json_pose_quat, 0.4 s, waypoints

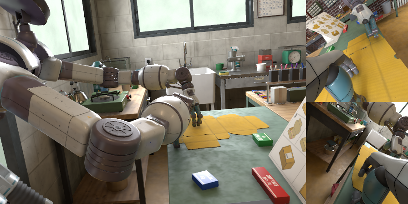R 668 -23 823, 3 14 -99, 17 97 14, 28, tips 24 25 133, 25 92 135, 8 54 93. L 820 179 843, 2 -1 -100, -8 100 -1, 67, tips 21 -14 153, 30 -101 155, 6 -101 154. Base. Camera 388 -1119 1280, 17 96 -23, 98 -20 -9
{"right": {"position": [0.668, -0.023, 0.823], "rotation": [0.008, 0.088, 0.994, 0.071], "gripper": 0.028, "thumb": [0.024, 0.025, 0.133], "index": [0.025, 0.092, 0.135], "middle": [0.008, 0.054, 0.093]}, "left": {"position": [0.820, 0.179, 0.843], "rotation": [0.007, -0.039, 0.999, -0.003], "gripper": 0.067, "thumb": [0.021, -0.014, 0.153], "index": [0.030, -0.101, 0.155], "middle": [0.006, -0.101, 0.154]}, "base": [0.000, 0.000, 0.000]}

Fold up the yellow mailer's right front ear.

{"right": {"position": [0.670, -0.020, 0.821], "rotation": [0.006, 0.089, 0.993, 0.072], "thumb": [0.024, 0.025, 0.134], "index": [0.025, 0.091, 0.135]}, "left": {"position": [0.820, 0.179, 0.817], "rotation": [0.006, -0.037, 0.999, -0.010], "gripper": 0.052, "thumb": [0.021, -0.022, 0.153], "index": [0.030, -0.102, 0.155], "middle": [0.006, -0.101, 0.155]}}
